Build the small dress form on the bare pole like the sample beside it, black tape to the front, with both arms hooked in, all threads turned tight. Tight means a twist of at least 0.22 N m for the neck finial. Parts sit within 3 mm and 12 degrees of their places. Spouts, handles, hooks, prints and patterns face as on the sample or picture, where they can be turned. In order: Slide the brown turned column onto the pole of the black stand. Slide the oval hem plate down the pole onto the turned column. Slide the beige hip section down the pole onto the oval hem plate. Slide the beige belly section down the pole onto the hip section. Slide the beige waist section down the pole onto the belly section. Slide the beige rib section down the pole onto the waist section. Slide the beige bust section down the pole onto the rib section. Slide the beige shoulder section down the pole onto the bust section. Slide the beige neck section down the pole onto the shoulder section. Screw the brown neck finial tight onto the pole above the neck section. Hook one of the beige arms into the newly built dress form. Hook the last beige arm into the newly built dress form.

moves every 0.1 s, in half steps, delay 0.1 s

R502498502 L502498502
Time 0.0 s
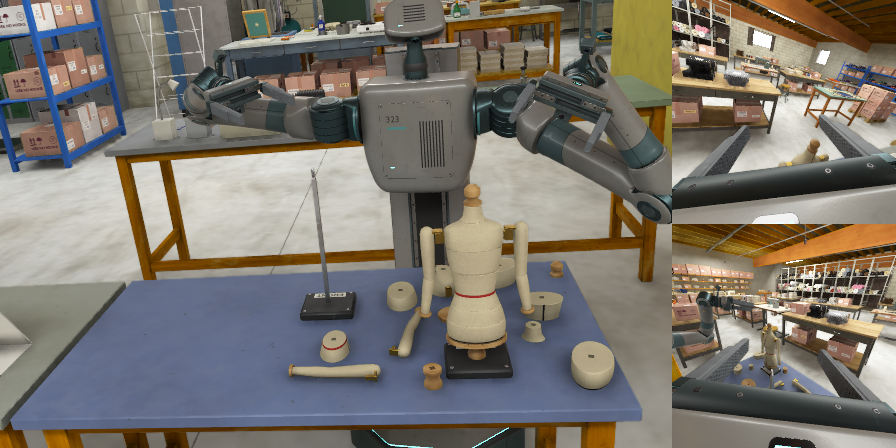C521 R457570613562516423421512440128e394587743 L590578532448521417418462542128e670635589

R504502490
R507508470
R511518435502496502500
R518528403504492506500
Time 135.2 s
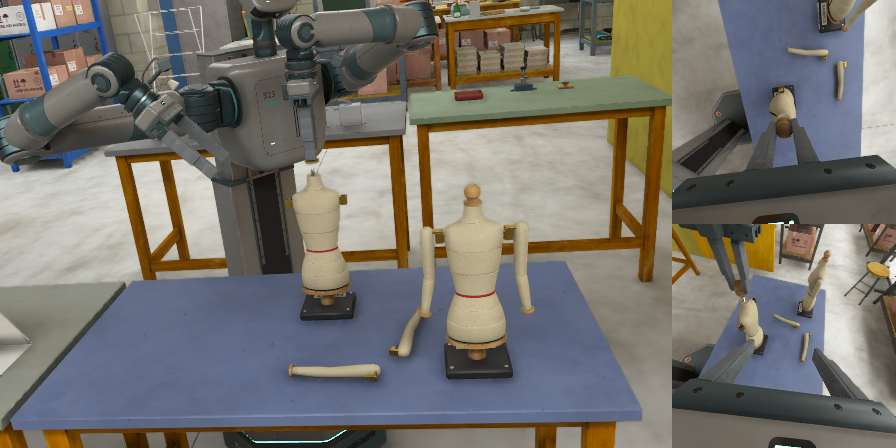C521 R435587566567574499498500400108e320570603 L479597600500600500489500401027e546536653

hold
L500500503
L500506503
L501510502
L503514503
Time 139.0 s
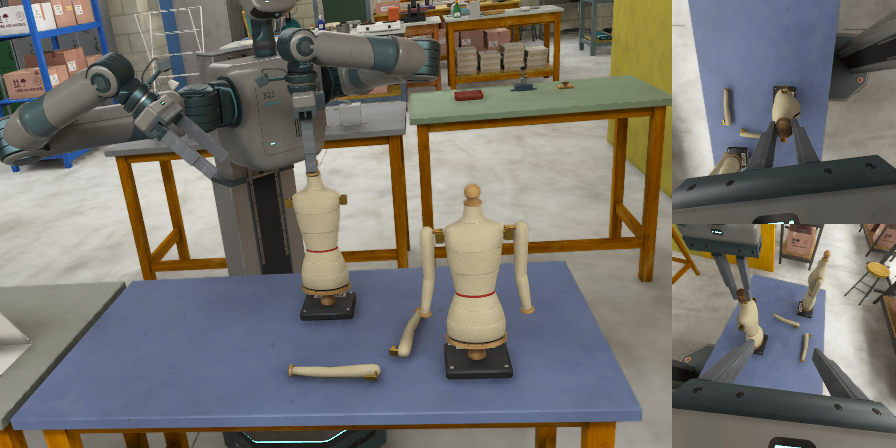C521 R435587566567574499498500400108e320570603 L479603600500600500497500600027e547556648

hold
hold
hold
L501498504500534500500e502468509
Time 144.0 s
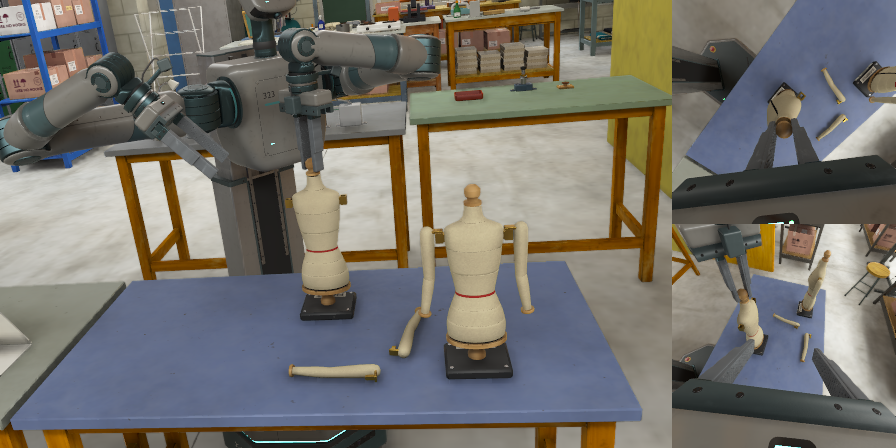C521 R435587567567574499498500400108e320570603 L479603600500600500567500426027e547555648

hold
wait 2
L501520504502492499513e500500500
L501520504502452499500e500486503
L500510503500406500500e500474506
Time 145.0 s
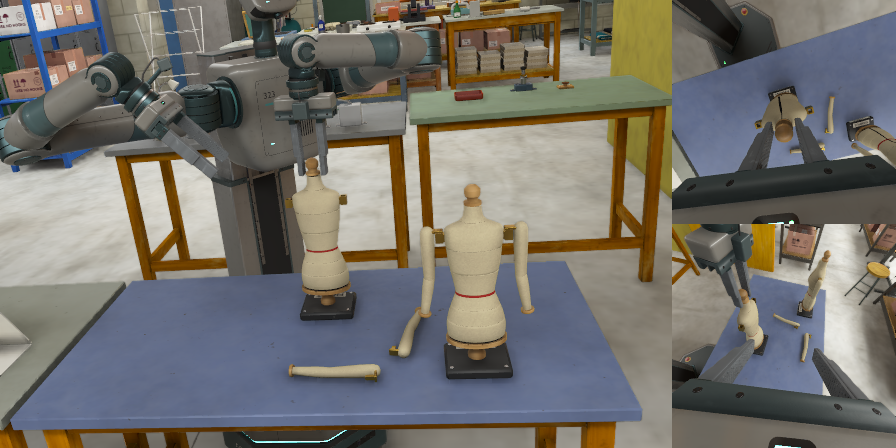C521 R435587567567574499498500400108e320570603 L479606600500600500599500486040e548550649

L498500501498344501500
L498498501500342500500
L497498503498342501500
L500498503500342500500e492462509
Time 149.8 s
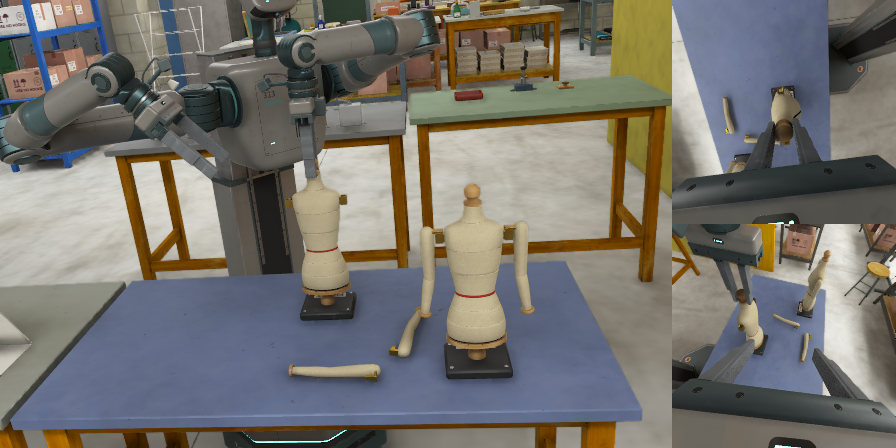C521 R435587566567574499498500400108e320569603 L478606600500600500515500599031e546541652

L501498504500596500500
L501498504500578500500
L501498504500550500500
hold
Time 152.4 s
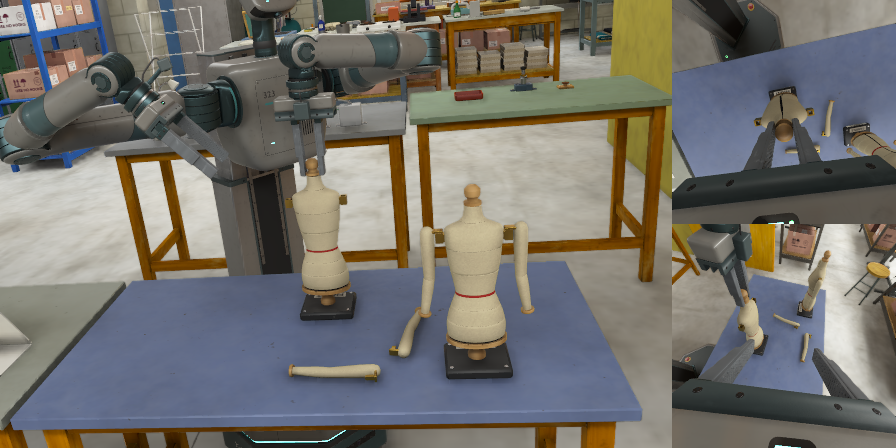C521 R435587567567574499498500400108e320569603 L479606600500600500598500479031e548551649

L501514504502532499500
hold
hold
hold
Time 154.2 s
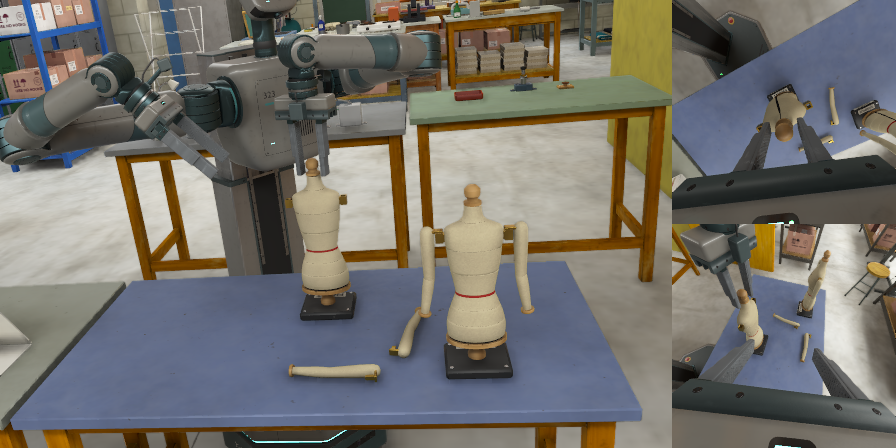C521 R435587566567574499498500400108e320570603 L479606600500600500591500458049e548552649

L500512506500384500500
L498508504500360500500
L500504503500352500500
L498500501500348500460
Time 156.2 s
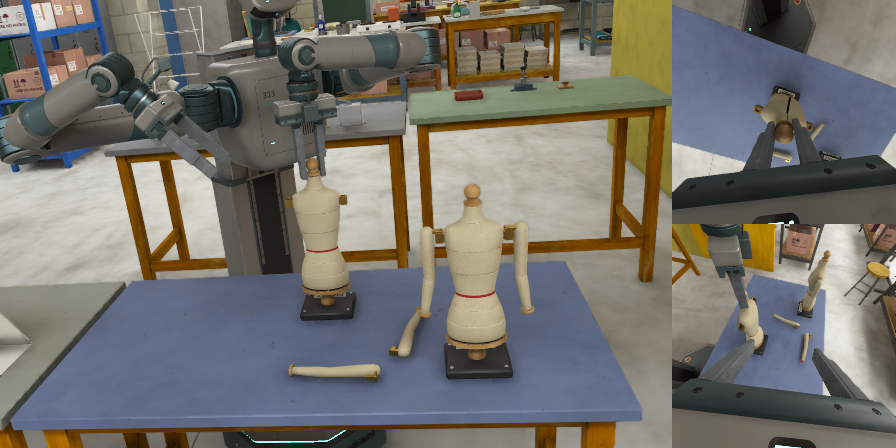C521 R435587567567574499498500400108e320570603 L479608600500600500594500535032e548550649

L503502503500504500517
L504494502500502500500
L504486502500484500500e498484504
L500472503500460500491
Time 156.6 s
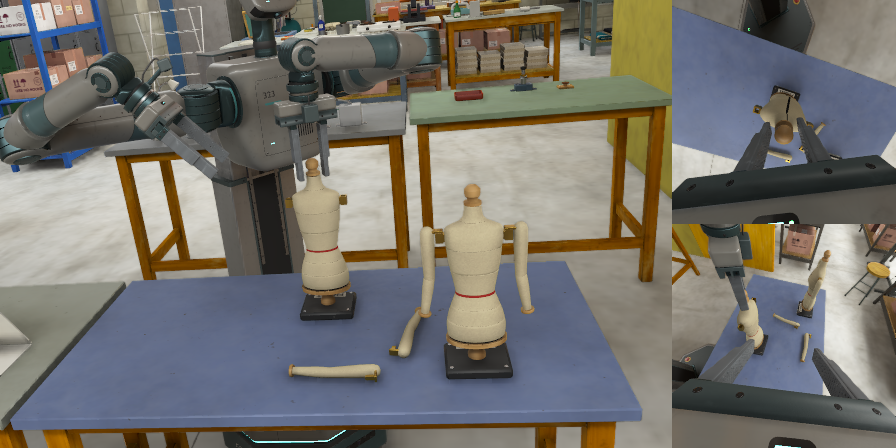C521 R435587566567574499498500400108e320570603 L479608600500600500594500534049e548551649

L498470504499422498500
L498474504499388498500
L500482503500362500500
L500490503498350501500
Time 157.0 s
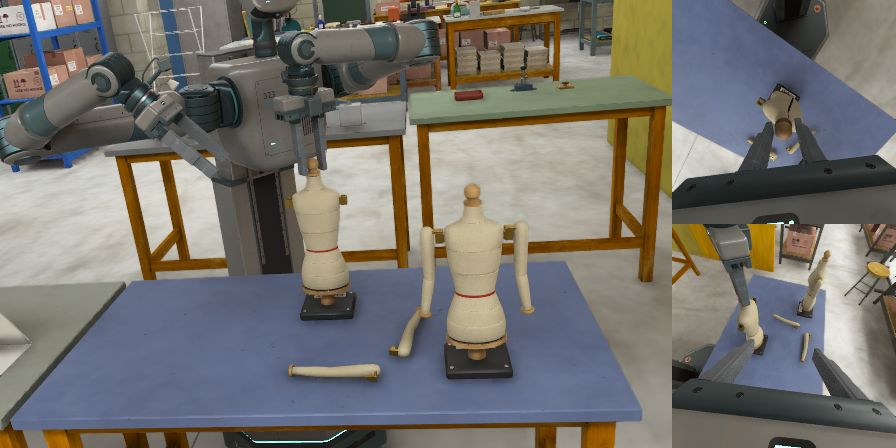C521 R435587567567574499498500400108e320570603 L479605600500600500577499563040e547545651

L500494503498344501500
L500498503500342500500e491458511
L500498503500342500500
L501498502500342500500
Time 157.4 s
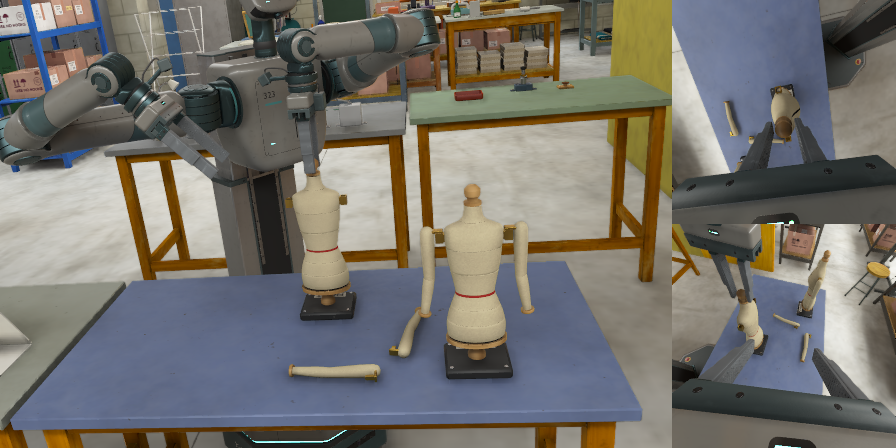C521 R435587566567574499498500400108e320570603 L479604600500600500506500600040e546539652

L501498502500342500500
L501498502499342498500
L501498502499342498500
L500498503499342498500e477450516
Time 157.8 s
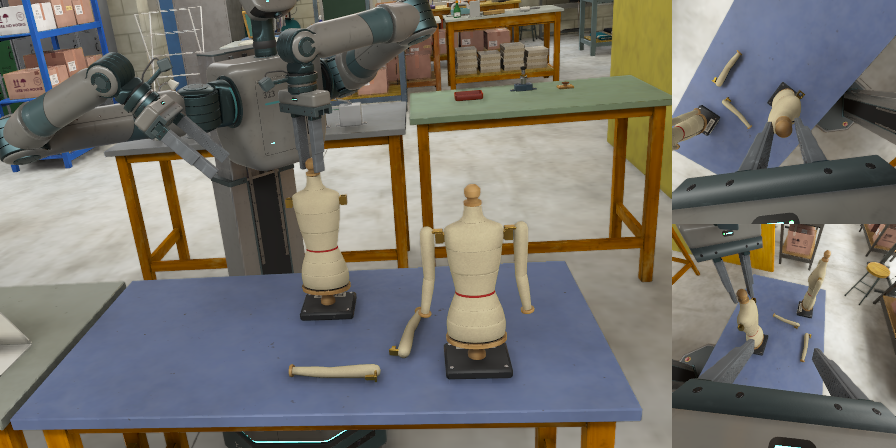C521 R435587566567574499498500400108e320569603 L479604600500600501428500570040e544532654

L500496503498342501500
L500498503498342501500
L503498503498342501500e469446519
L503498503500346500500
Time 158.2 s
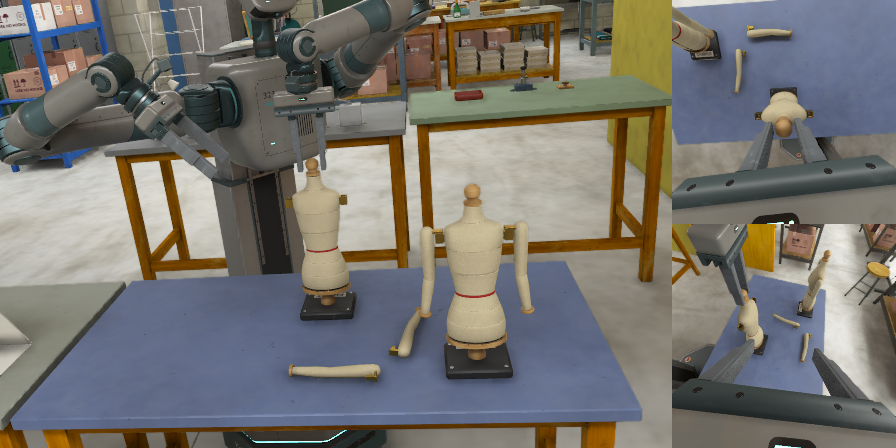C521 R435587566567574499498500400108e320570603 L479604600500600500400500491040e541524657

L503496503500362500500
L500496503500388500500
L501498502500426500500
L501498502500460500500
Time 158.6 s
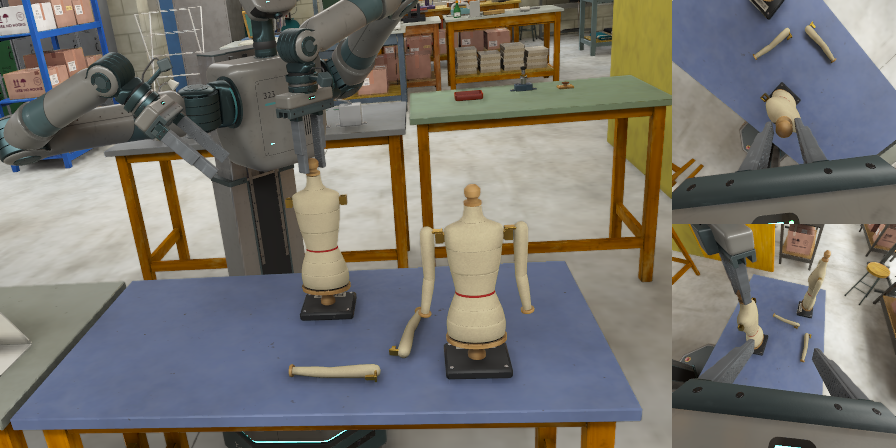C521 R435587566567574499498500400108e320570603 L479603600500600500435500424040e536516660

hold
L501498504
hold
hold
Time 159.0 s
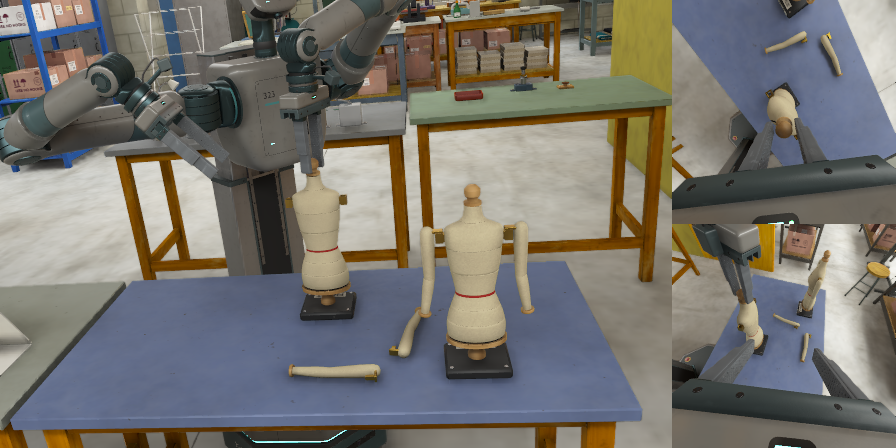C521 R435587566567574499498500400108e320570603 L479603600500600500449500414040e535514661

L500498503499548498460
L500498503500596500500
L500500503500636500500
L500500503500652500500
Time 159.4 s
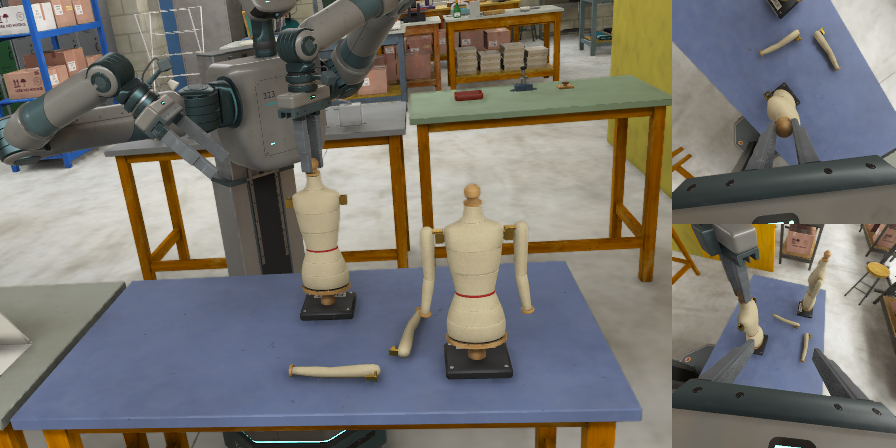C521 R435587567567574499498500400108e320570603 L479603600500600500434500425028e536516660

L500500503500656500500
L500500503500658500500e522556476
L498500504500660500500
L500500506500660500500
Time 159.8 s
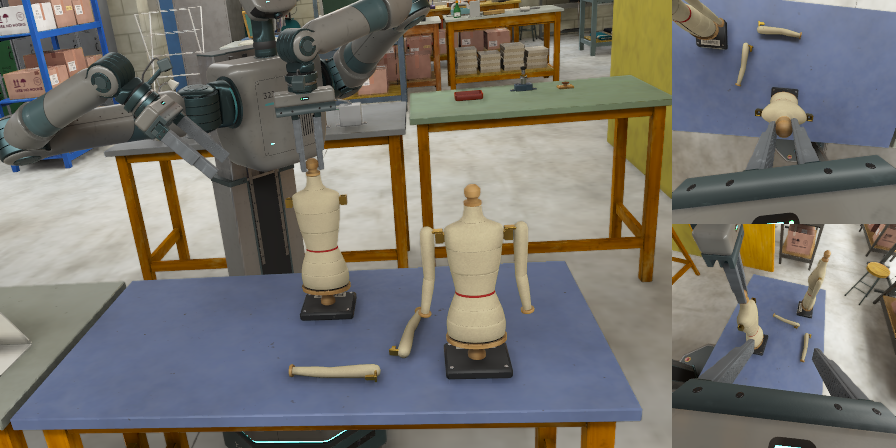C521 R435587566567574499498500400108e320570603 L479603600500600500400500498028e541525657

L500500506500660500500
L500500506500658500500
L500500506500658500500
L500500506500658500500
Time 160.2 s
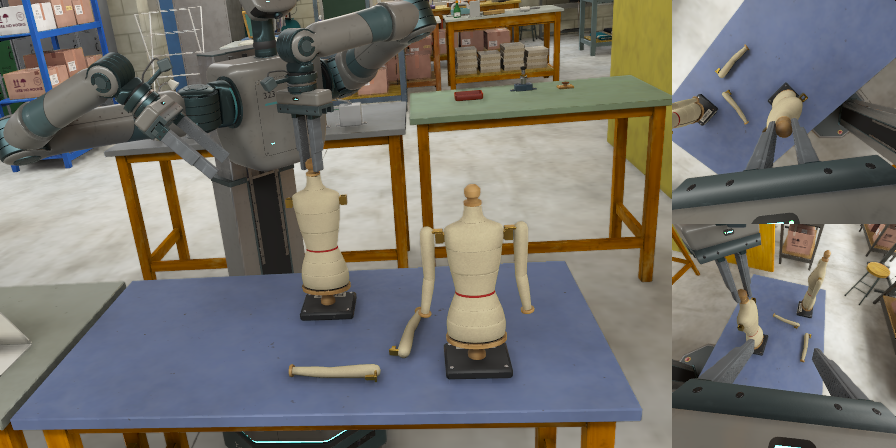C521 R435587566567574499498500400108e320570603 L479603600500600500434500575028e545533654

L501500504500660500500e506544485
L501500504500654500500
L501500504500628500500
L501500504500596500500
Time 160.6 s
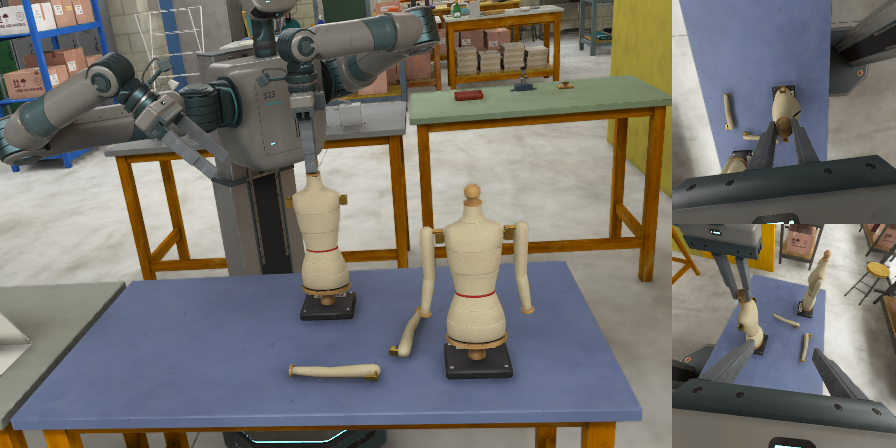C521 R435587566567574499498500400108e320570603 L479603600500600500514500599028e546540652

L501500504500572500500
L501500504500560500500
L501500504500554500500
L501500504500558500500
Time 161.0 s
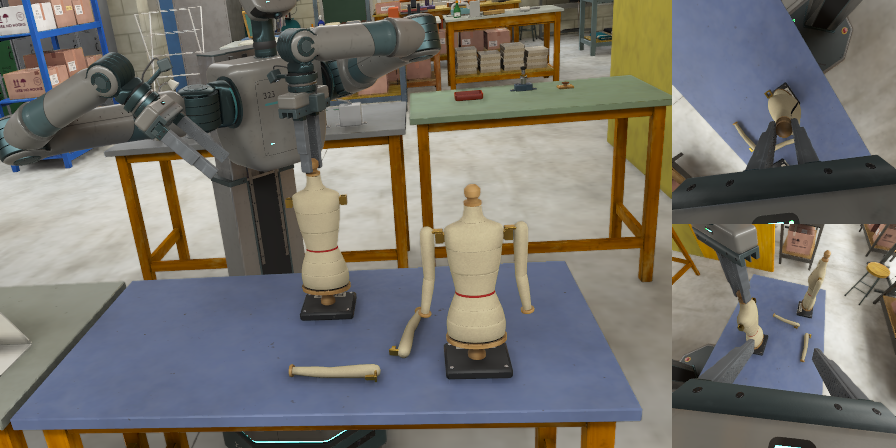C521 R435587566567574499498500400108e320570603 L479603600500600500558500582028e547543651

L501500504500584500500
L501500504500616500500
L503500503500640500500
L503500503500646500500
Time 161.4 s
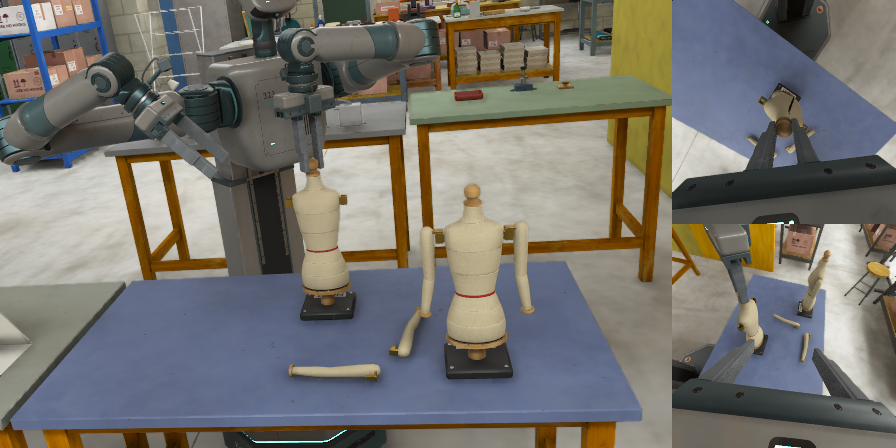C521 R435587566567574499498500400108e320570603 L479604600500600500586500551028e547546650

L503500503500618500500
L503500503500584500500
L503500503500554500500
L503500503500540500500
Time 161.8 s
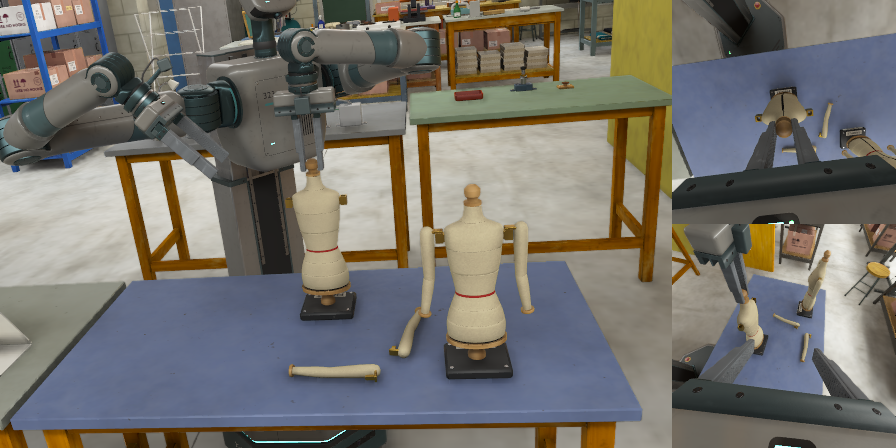C521 R435587566567574499498500400108e320570603 L479604600500600500599500486028e547551649

L503500503500534500500
L501500504500530500500
L501500504500522500500
L501500504500504500513e494488500
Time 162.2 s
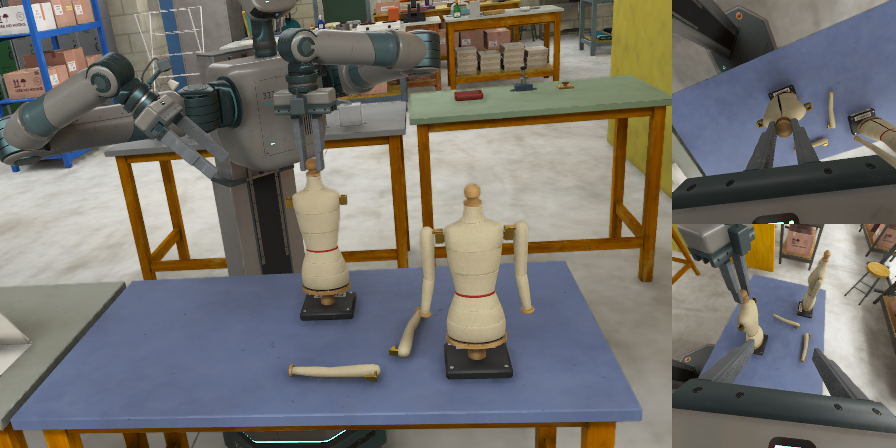C521 R435587566567574499498500400108e320570603 L479604600500600500594500466028e547552649

L501500504500458500500e497472505
L501498504500408500500
L500498503499370498500
L498498504500352500500
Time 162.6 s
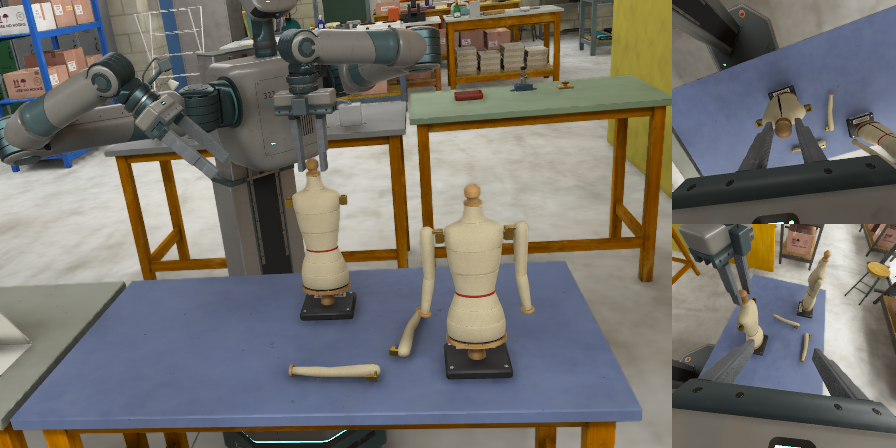C521 R435587566567574499498500400108e320570603 L479604600500600500598500479041e547549650

L500498503500346500500
L500498503498344501500e495462509
L500498503500342500500
L500496503500342500500
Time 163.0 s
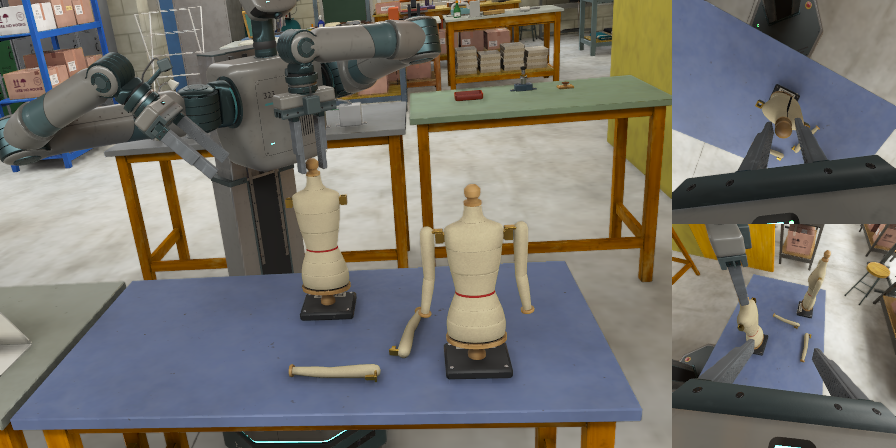C521 R435587566567574499498500400108e320570603 L479604600500600500582500557041e547544651

L500498503500362500500
L500498503500392500500
L500498503498420501500
L500498503498436501500
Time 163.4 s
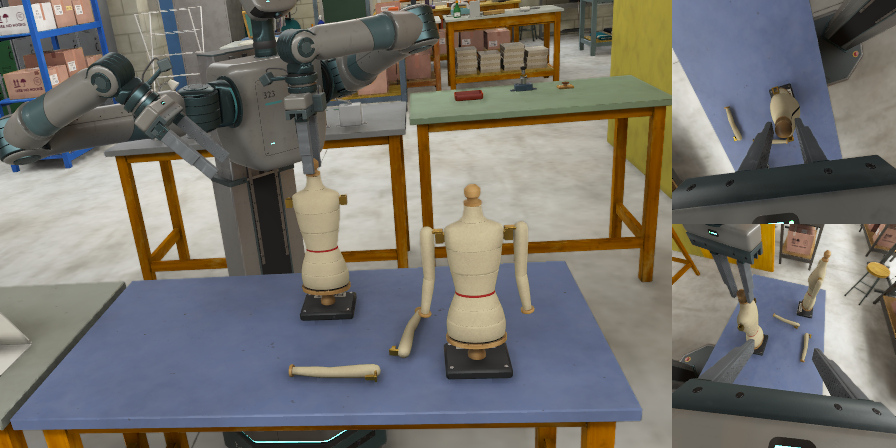C521 R435587566567574499498500400108e320570603 L479604600500600500520500598041e546538653

L500498503498444501500
L500496503500446500500
L500498503500446500500
L500498503500446500500
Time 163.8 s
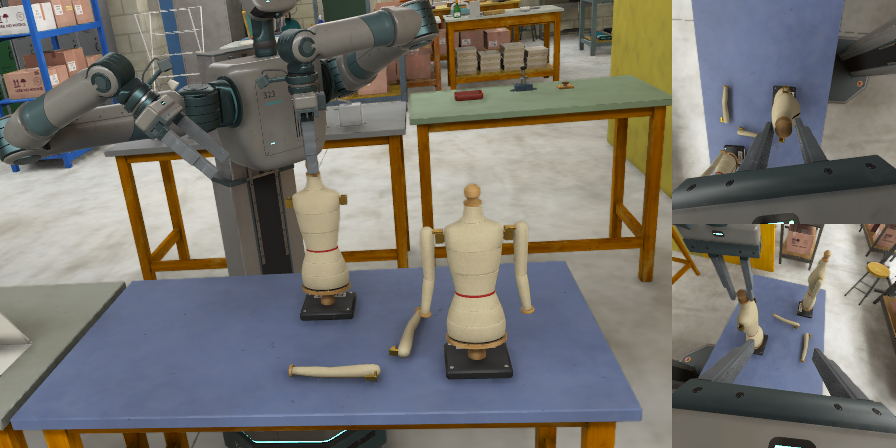C521 R435587566567574499498500400108e320570603 L479604600500600500486500599041e546535654

L500498503500446500500e490482503
L501498504500446500500
L501498504500446500500
L501498504500448500500
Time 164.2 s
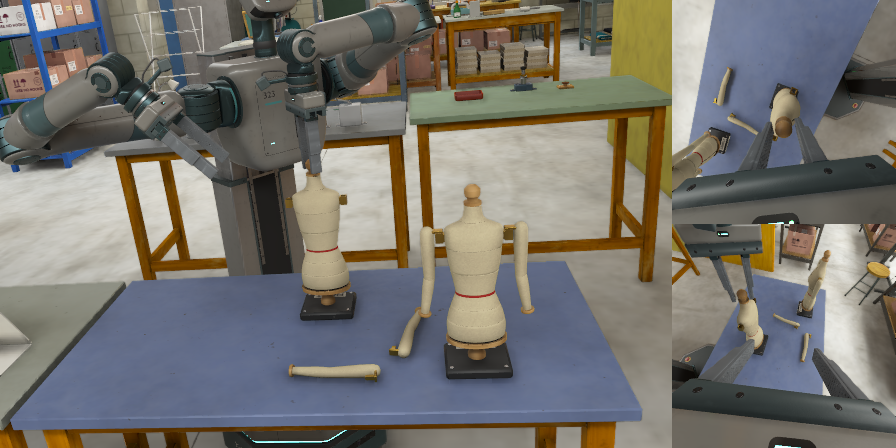C521 R435587566567574499498500400108e320570603 L479604600500600500458500591041e545532654

L501498502500432500500
L501498502499400498500
L501498502499368498500e476456512
L500498503500348500500
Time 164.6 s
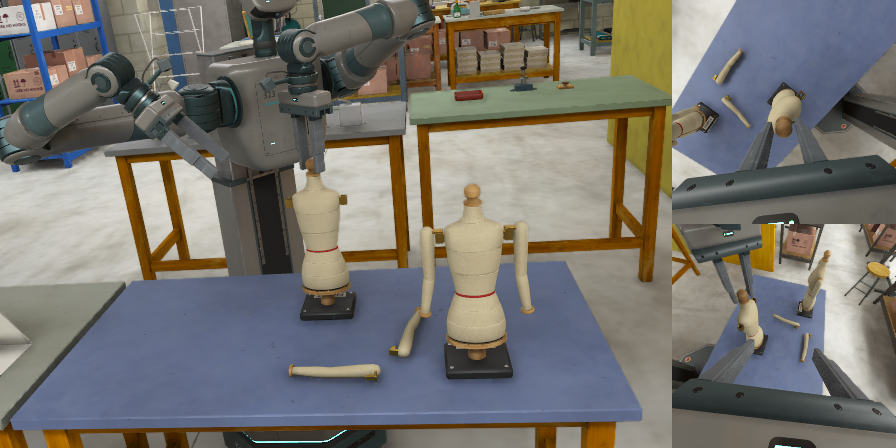C521 R435587566567574499498500400108e320570603 L479604600500600500428500569041e543529655

L500498503500340500500
L500498503500336500500
L503498503499336498500e457440520
L503496503499336498500
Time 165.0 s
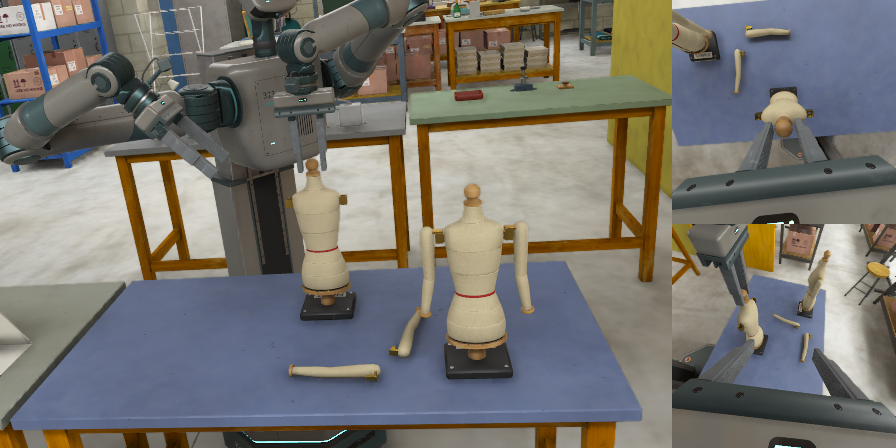C521 R435587566567574499498500400108e320570603 L479604600500600501400500493041e539521658

L503496503499344498500
L503496503498364501500
L501498502498396501500
L503498503500436500500
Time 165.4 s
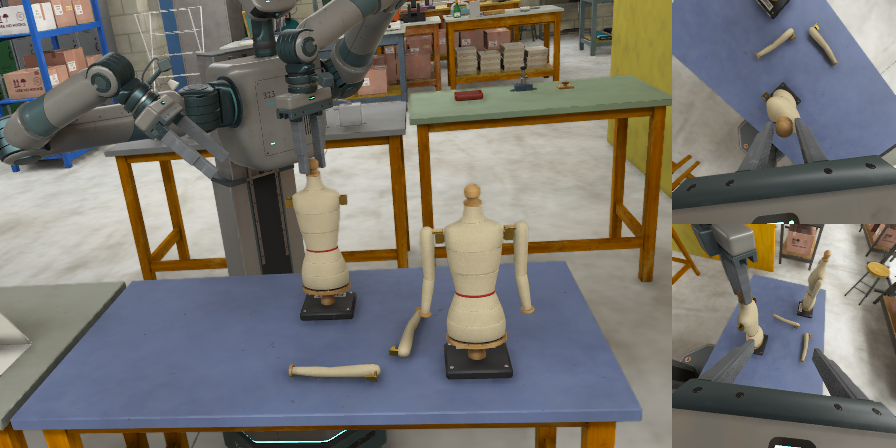C521 R435587567567574499498500400108e320570603 L479604600500600500440500420041e533511662

hold
hold
L500498503
hold
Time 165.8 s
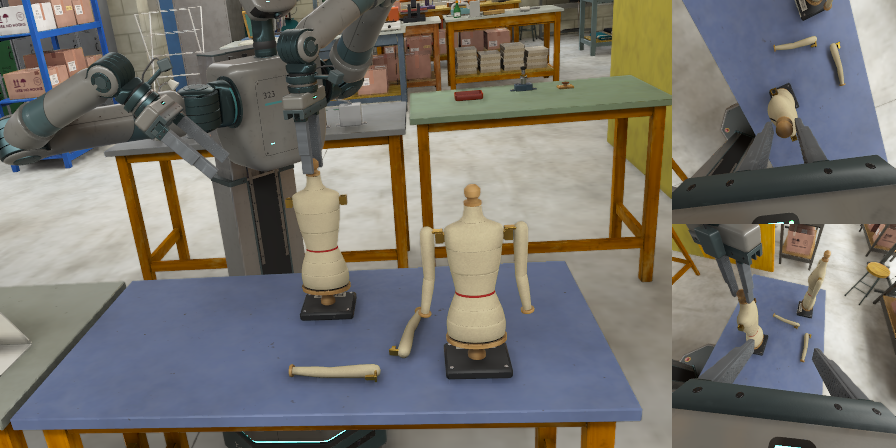C521 R435587566567574499498500400108e320570603 L479604600500600500464500407041e530509663

hold
hold
L500498503498550501460
L500498503498598501500
L500500503500638500500
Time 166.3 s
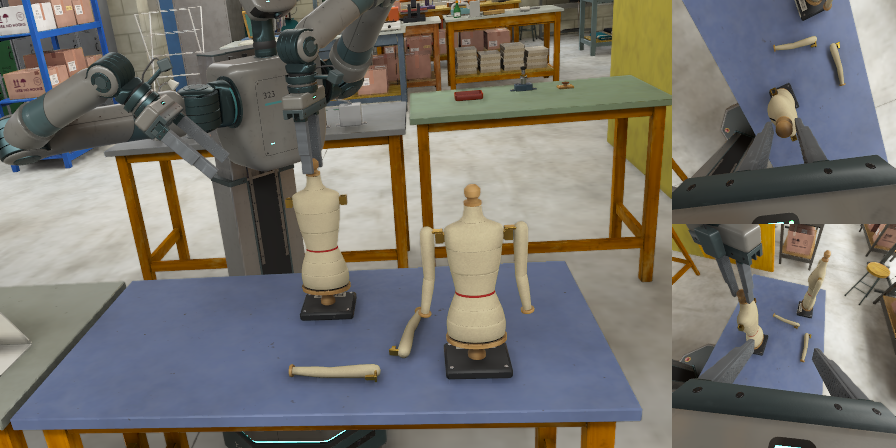C521 R435587566567574499498500400108e320570603 L479604600500600500460500408041e530509663

L500500503500654500500
L500500503500660500500e538562473
L498500504500662500500
L498500504500664500500
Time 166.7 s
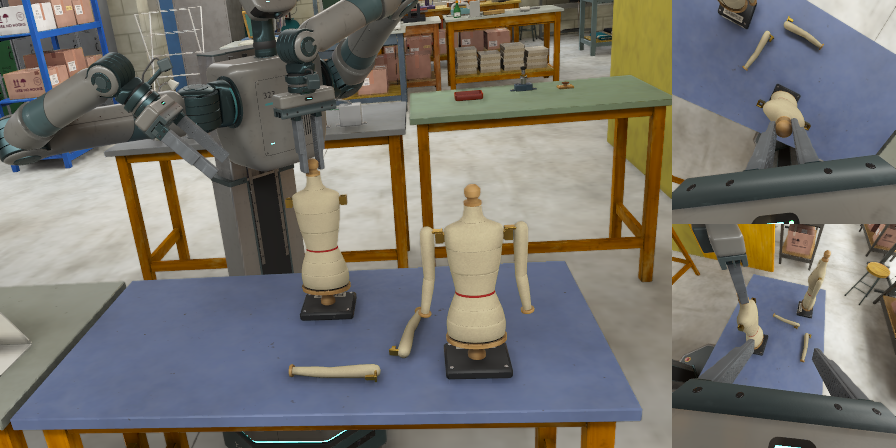C521 R435587566567574499498500400108e320570603 L479604600500600500407500463028e537518659

L500500506500664500500
L500500506500664500500
L500500506500662500500e519556479
L500500506500662500500
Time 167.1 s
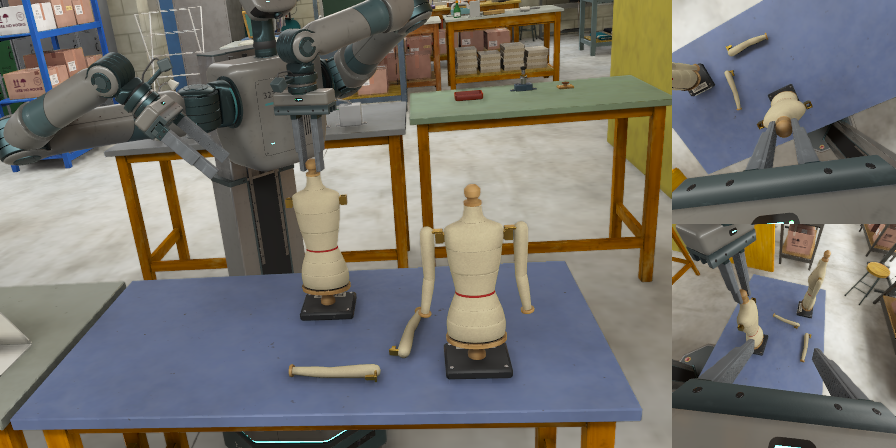C521 R435587566567574499498500400108e320570603 L479604600500600500413500549028e543527656

L500500506500662500500
L500500506500664500500
L501500507500658500500
L501500507500630500500
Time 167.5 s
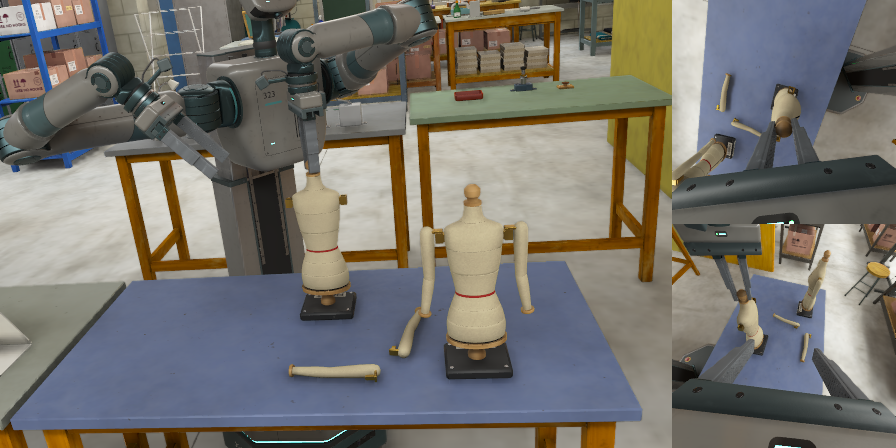C521 R435587566567574499498500400108e320570603 L479604600500600500482500598028e545535654

L501500507500598500500
L501500507500572500500
L501500507500560500500
L501500507500556500500e495508494
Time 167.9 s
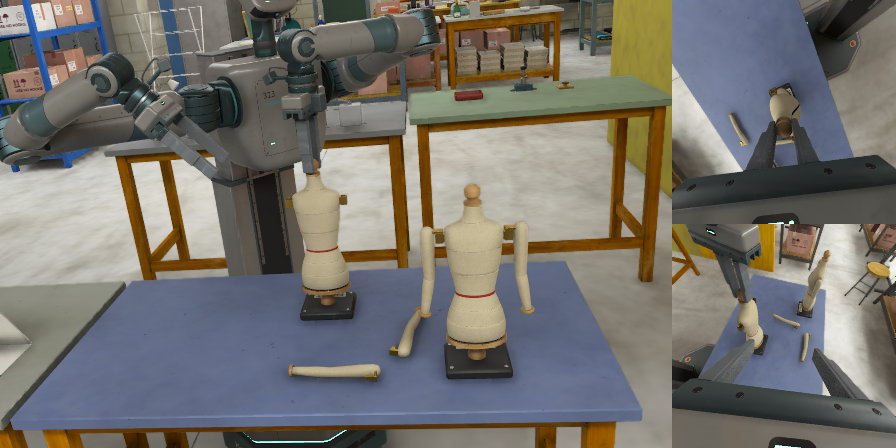C521 R435587566567574499498500400108e320570603 L479604600500600500542500591028e547540652

L501500507500554500500
L501500507500554500500
L501500507500552500500
L502500506500552500500
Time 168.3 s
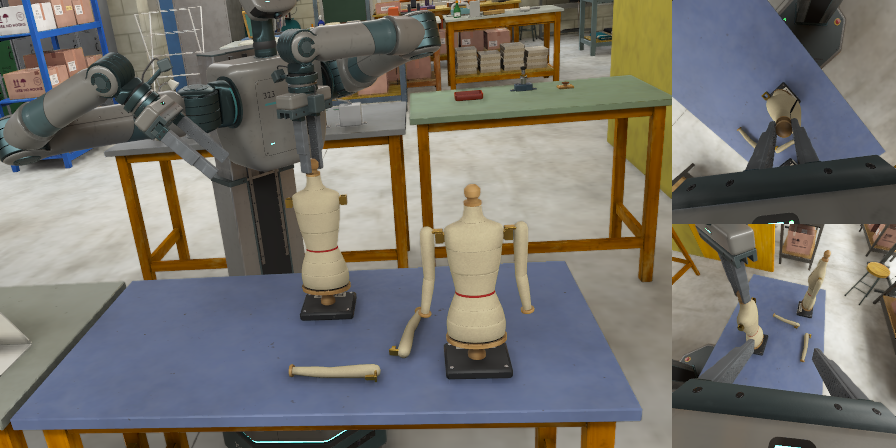C521 R435587566567574499498500400108e320570603 L479604600500600500567500574028e547542652

L502500506500552500500
L502500506500552500500
L502500506502552499500
L502500506502574499500
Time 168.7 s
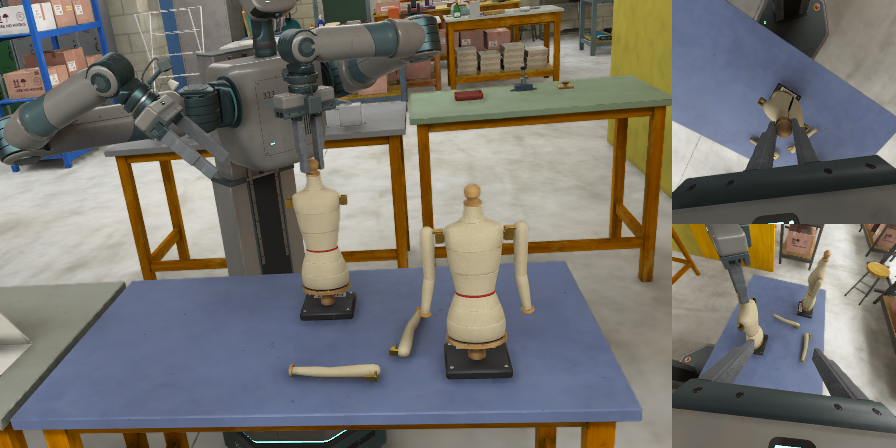C521 R435587566567574499498500400108e320570603 L479604600500600500586501552028e547544651

L502500506502604499500
L502500506500620500500
L502500506500618500500
L502500506499590498500
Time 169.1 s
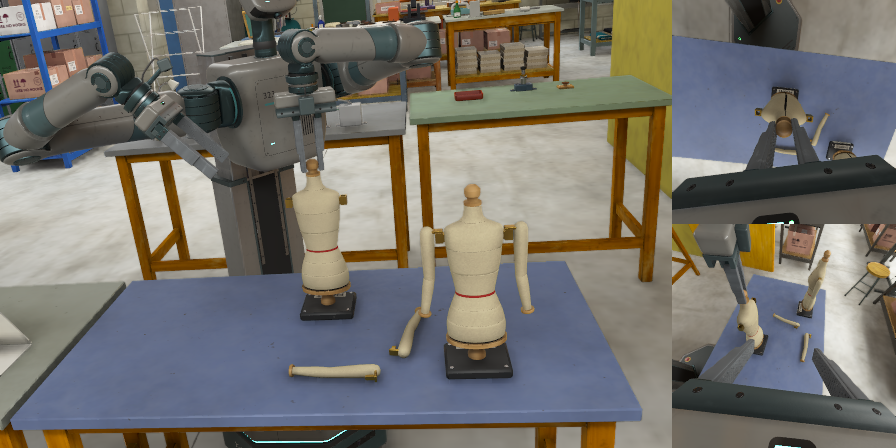C521 R435587566567574499498500400108e320570603 L479604600499600500600501506028e548547650

L502500506499554498513
L502500506499496498500e494470505
L502500506500434500500e492446512
L500496503500384500500
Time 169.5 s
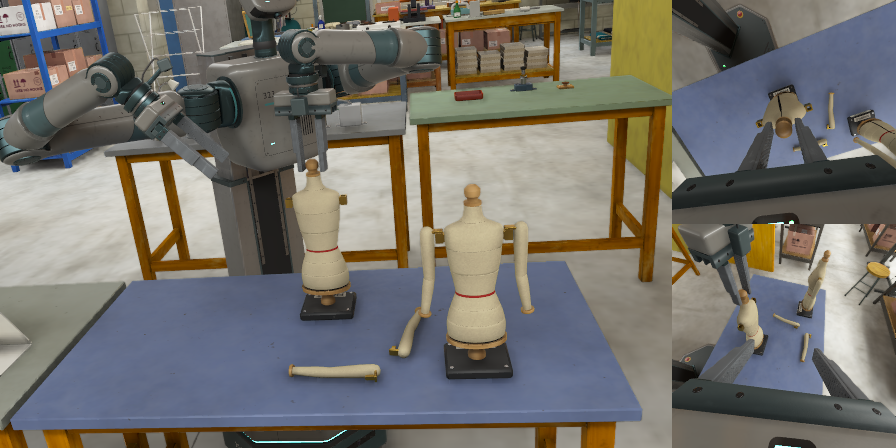C521 R435587566567574499498500400108e320570603 L479604600500600500595500470041e548549650

L498496504500358500500
L497498503500348500500
L500498503500344500500
L500498503500354500500
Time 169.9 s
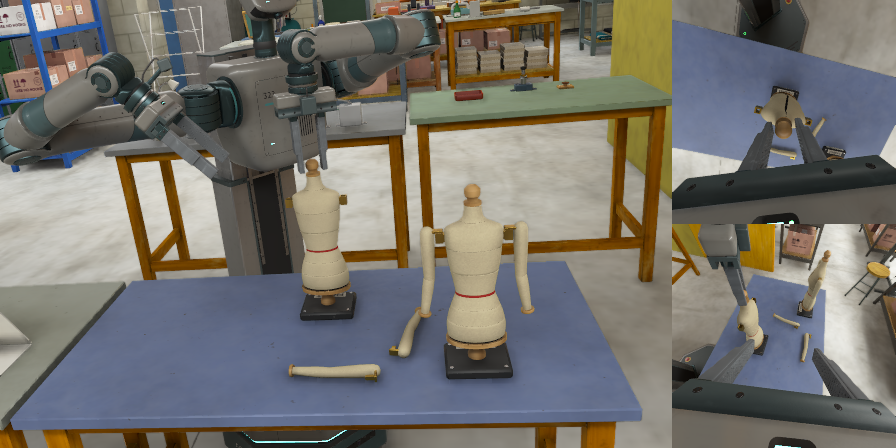C521 R435587566567574499498500400108e320570603 L479604600500600500593500536041e547540652

L500496503500382500500e489468509
L500498503500412500500
L500498503498434501500
L500498503498442501500
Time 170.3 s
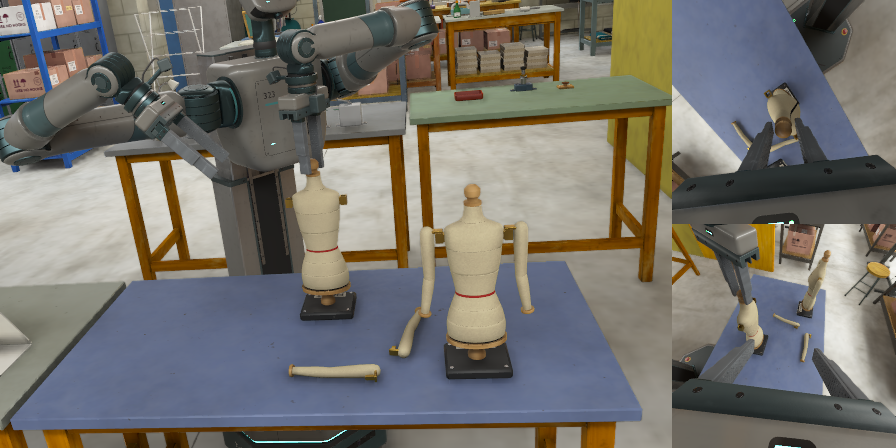C521 R435587566567574499498500400108e320570603 L479604600500600500548500587041e545535654

L500498503498446501500
L500498503500446500500
L500498503500450500500e495498497
L500498503500452500500
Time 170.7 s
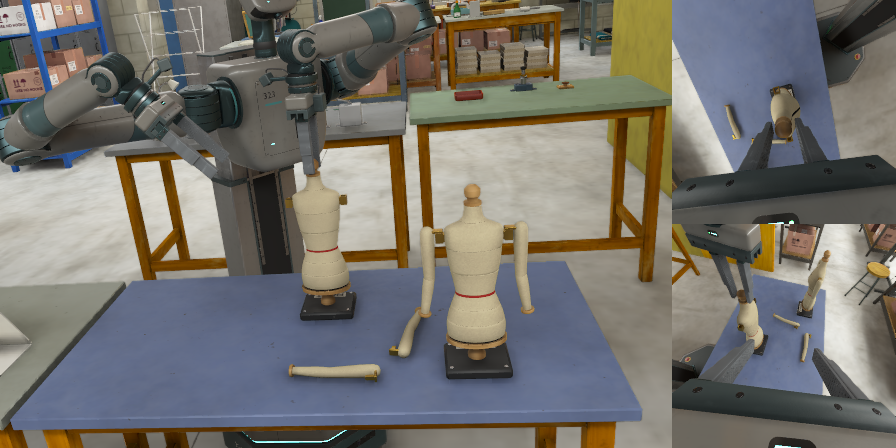C521 R435587566567574499498500400108e320570603 L479604600500600500519500598041e545532655

L500498503500454500500
L501498504500454500500
L501498504500454500500
L500498503500454500500
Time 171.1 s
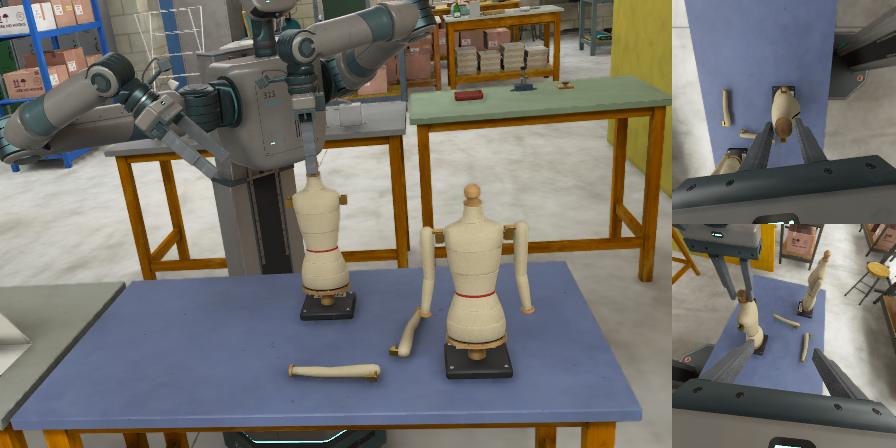C521 R435587566567574499498500400108e320570603 L479604600500600500493500600041e544531655

L501498502500450500500
L501498502500420500500
L500498503500384500500
L500498503499356498500
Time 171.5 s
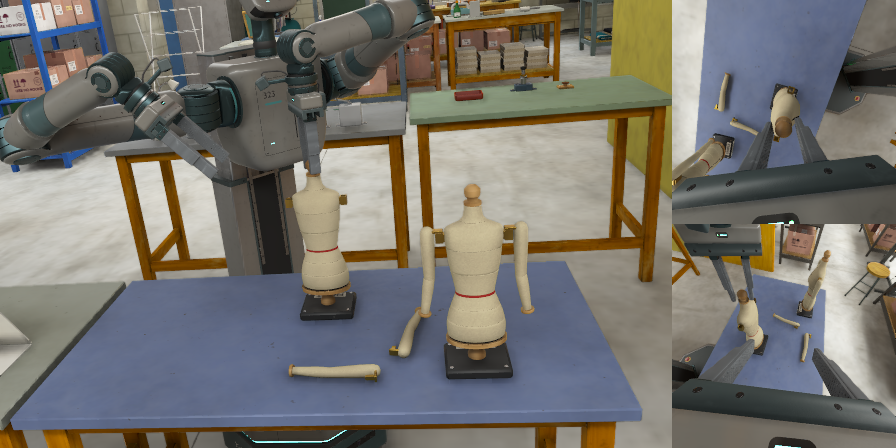C521 R435587566567574499498500400108e320570603 L479604600500600500465500594041e543529655

L500498503499342498500e467446517
L501498502499338498500
L501498502498336501500
L501496502498334501500
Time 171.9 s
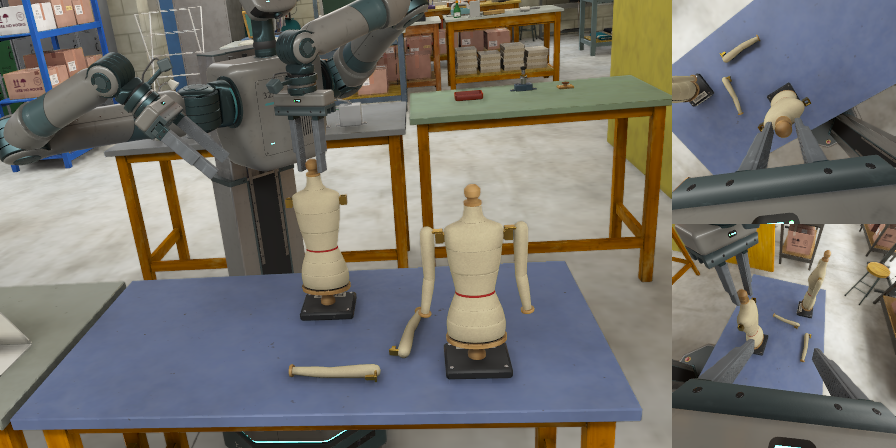C521 R435587566567574499498500400108e320570603 L479604600500600500408500539041e539521658

L503496503498334501500e451440523
L503496503500334500500
L503498503500338500500
L503498503500356500500
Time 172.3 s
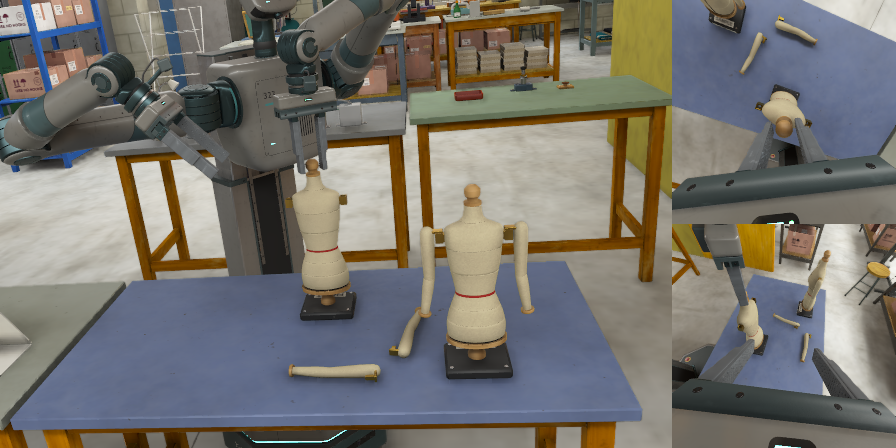C521 R435587566567574499498500400108e320570603 L479604600500600500412500453041e533512662

L503498503499380498500
L503498503499422498500
L501498504500458500500
hold
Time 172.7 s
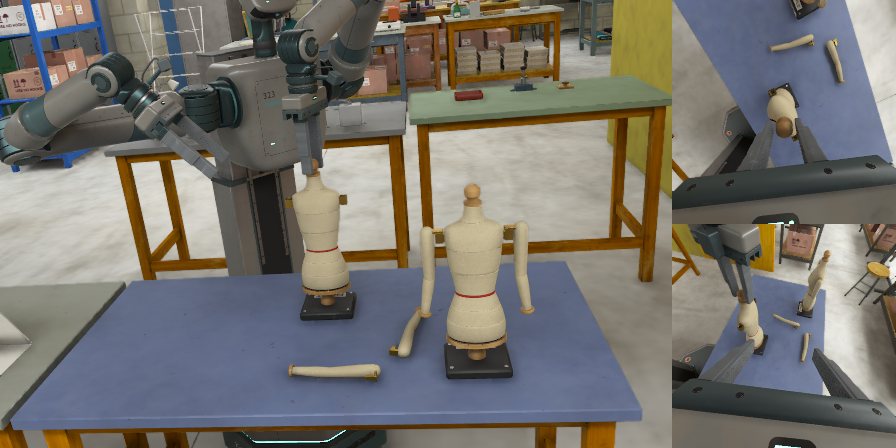C521 R435587566567574499498500400108e320570603 L479604600500600500463500407041e525505665

hold
L501498502
hold
L500498503500508500460
